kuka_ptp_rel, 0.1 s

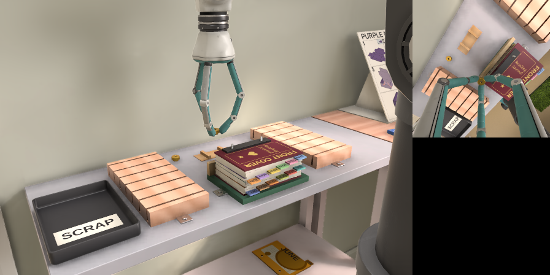R joints 66 38 -96 103 66 -75 -118, 525 -127 891, 0 0 -100, -99 -14 0, 15, tips 0 -14 199, 12 7 199, -12 7 199. Torso joints 532. Base. Camera -93 255 1144, 81 -47 -35, -51 -86 -2

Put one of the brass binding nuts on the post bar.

PTP_REL {A1 0.16, A2 0.61, A3 -0.57, A4 0.80, A5 -0.18, A6 0.42, A7 -3.97}
GRIP(0.5)
